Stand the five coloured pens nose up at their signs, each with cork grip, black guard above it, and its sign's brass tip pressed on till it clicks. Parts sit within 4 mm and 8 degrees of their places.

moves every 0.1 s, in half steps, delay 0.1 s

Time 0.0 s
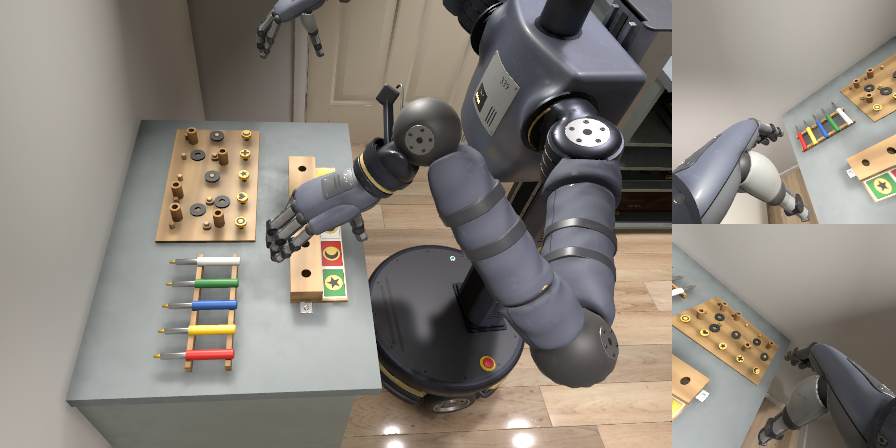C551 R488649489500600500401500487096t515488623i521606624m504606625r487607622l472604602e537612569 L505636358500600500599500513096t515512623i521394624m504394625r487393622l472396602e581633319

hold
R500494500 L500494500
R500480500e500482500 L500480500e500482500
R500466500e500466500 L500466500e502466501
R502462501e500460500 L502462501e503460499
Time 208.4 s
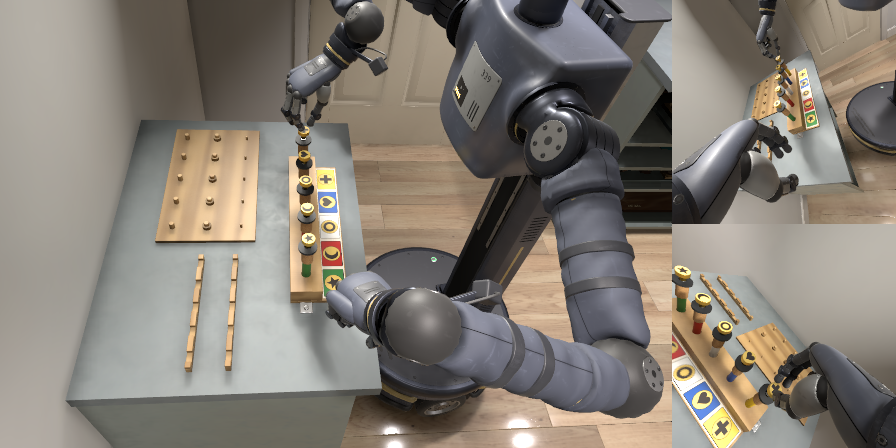C551 R497667454493600496410492457009t515535624i524558625m506559625r490540566l478539559e503618546 L522657336500600500541500409031t515476624i524430625m506430625r490460566l479461560e599644314

Rt501506498i499497499m500498498r500501498l500500499
Rt501500500i500501500m500499500r500501500l501500500
Rt500504499i500498500m500497500r500500499
Rt500507498i500497499m500496499r500500497l500501498
Rt501510497i499495499m500495498l500500497
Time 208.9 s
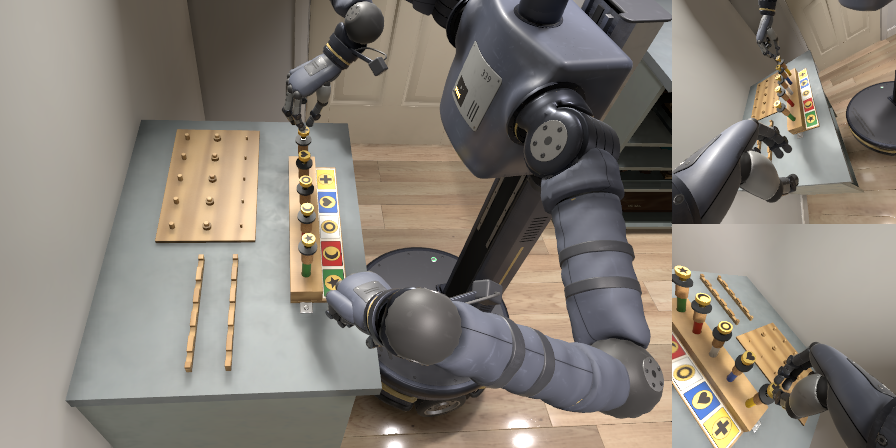C551 R497667454493600496410492457004t516537623i523556625m506556625r490541565l479539559e503618546 L522657336500600500541500409031t515476624i524430625m506430625r490460566l479461560e599644314

Rt500496501i500502500m500502500r500500502l500500501
Rt499494503i501503502m500504502r500500502l500500502
R500504500i501503501l500500502
R501510498502500501500r500500501l500500501
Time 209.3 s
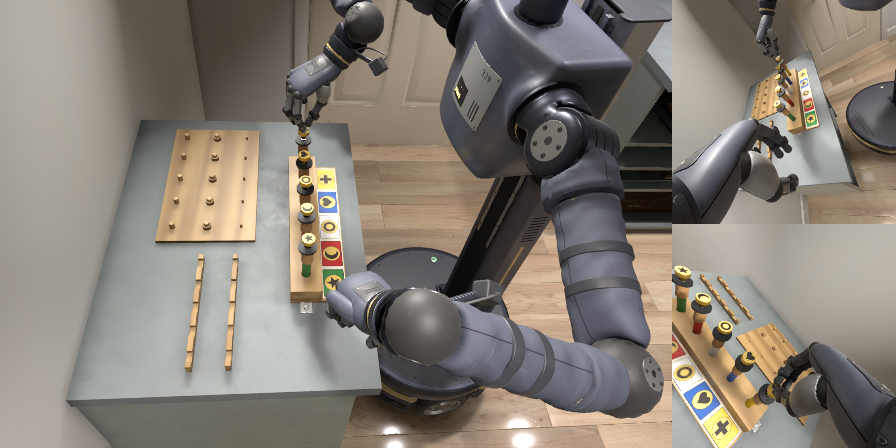C551 R497667454493600496410492457002t515539623i523556625m506555624r490540565l479539559e503618546 L522657336500600500541500409031t515476624i524430625m506430625r490460566l479461560e599644314

R501510498
R500506500
R499508502
R501514503
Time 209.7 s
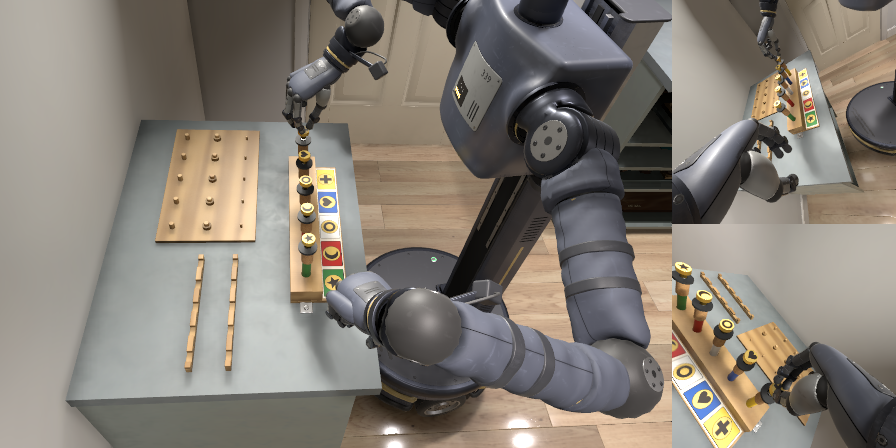C551 R497668454493600497410492456005t515537625i524557625m506557625r490540566l479539560e503619545 L522657335500600500541500409031t515476624i524430625m506430625r490460566l479461560e599644314

R501516503t500500499
R501520503
R500524504
R500526504
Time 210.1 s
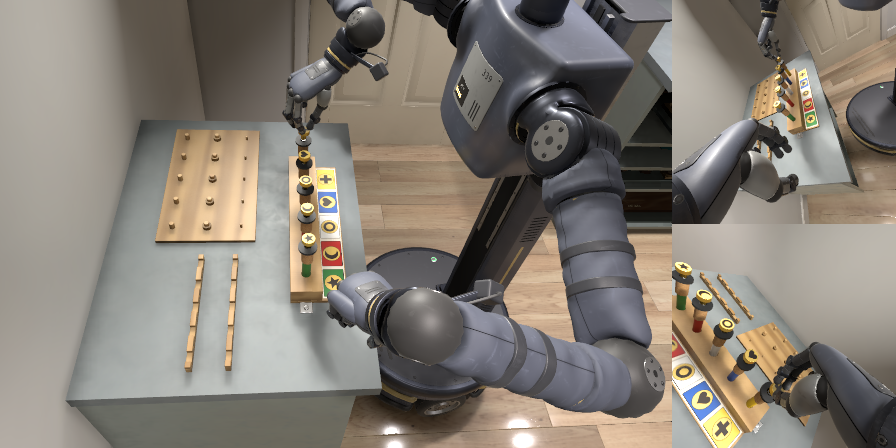C551 R497669454492600496410491456005t515536624i524556625m506556624r490540566l479539560e503619546 L523657336500600500541500409031t515476624i524430625m506430625r490460566l479461560e599644314

R499524504
R501526503r500500499l500500499
Rm500501501
hold
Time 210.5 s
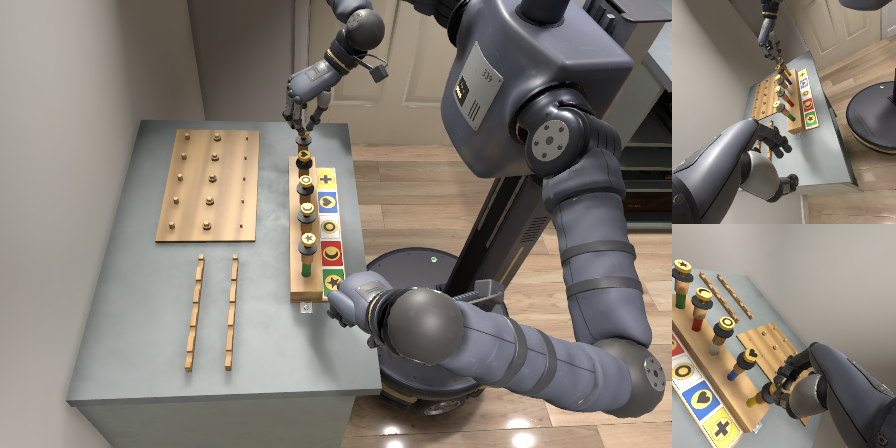C551 R497670454491600496410490456005t515536624i524557625m506556624r490540566l479539560e503620546 L523657336500600500541500409031t515476624i524430625m506430625r490460566l479461560e599644314

hold
R499512502t500499500i500501500m500502501
R498500499t500493501i500507501m500508502
R498492499t500486501i500514501m500514502r500500501l501500501
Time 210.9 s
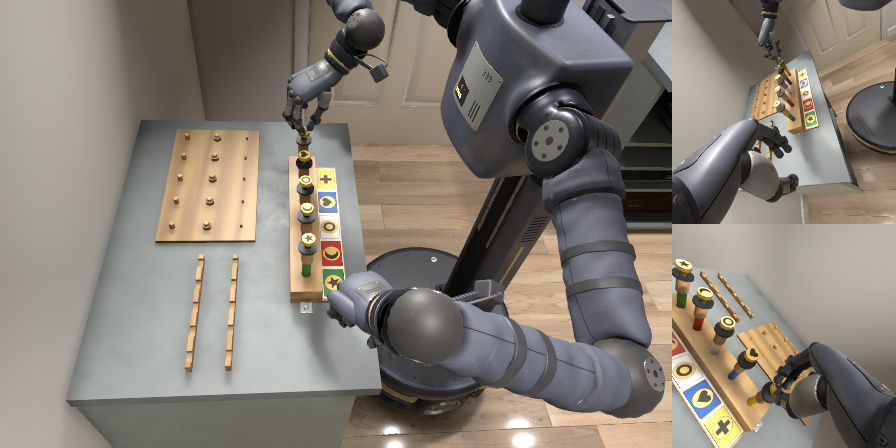C551 R497670454492600497410492456006t515537623i524558625m506557624r490540565l478539559e503620546 L523657336500600500541500409031t515476624i524430625m506430625r490460566l479461560e599644314

R499482502t500484501i500515500m500516501
R498468516
R491458535
R482452562e555474573
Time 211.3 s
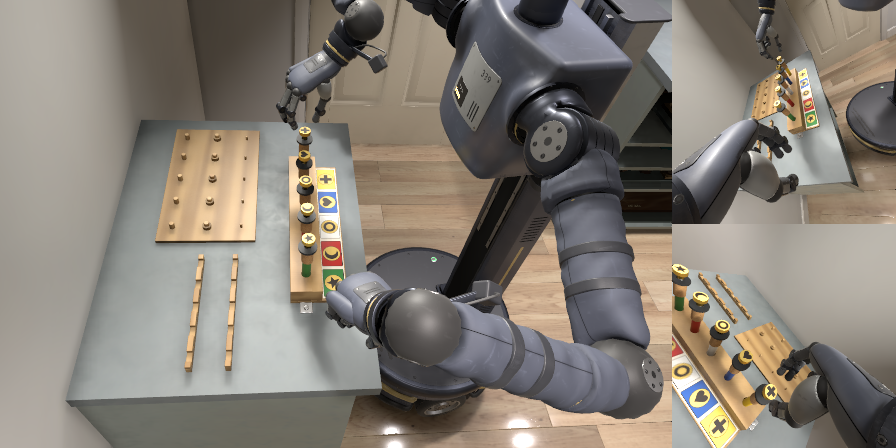C551 R496665456493600497410492456038t515521625i524573626m506573625r490540566l479539560e504618547 L522657335500600500541500409031t515476624i524430625m506430625r490460566l479461560e599644314

R477450581e577480590
R481456576e575494578
R486468557e558498555
R491484529
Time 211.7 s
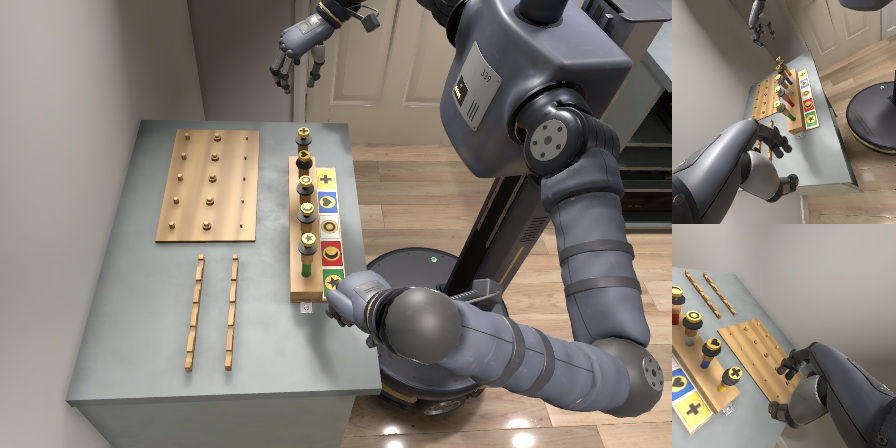C551 R492655472493600497410492456039t515520625i524574625m506574625r490540566l479539560e518614564 L523657336500600500541500409031t515476624i524430625m506430625r490460566l479461560e599644314

R495496507
hold
hold
hold
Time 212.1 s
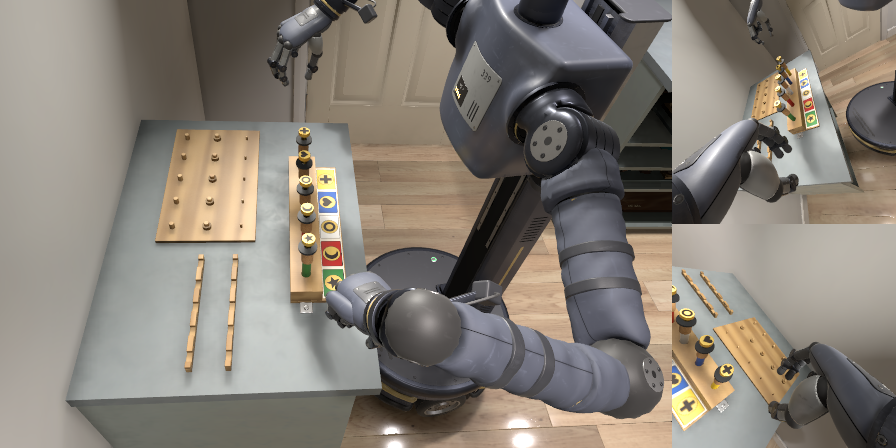C551 R491653474493600497410492456039t515520625i524574625m506574625r490540566l479539560e522614568 L522657335500600500541500409031t515476624i524430625m506430625r490460566l479461560e599644314

hold
hold
hold
hold
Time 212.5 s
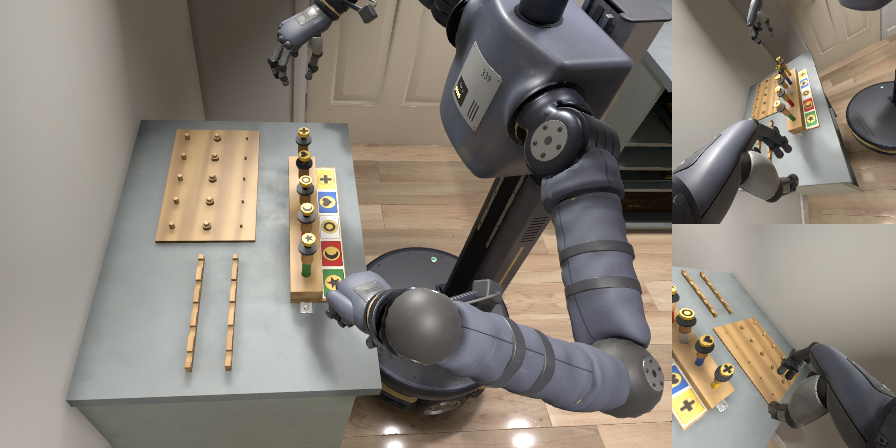C551 R491653474493600497410492456039t515520625i524574625m506574625r490540566l479539560e522614568 L522657336500600500541500409031t515476624i524430625m506430625r490460566l479461560e599644314

hold
hold
hold
hold
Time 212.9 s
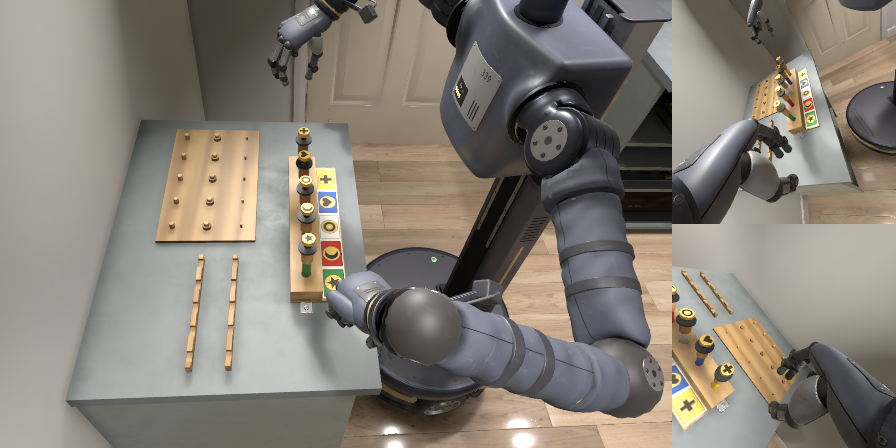C551 R491653474493600497410492456039t515520625i524574625m506574625r490540566l479539560e522614568 L522657336500600500541500409031t515476624i524430625m506430625r490460566l479461560e599644314

done
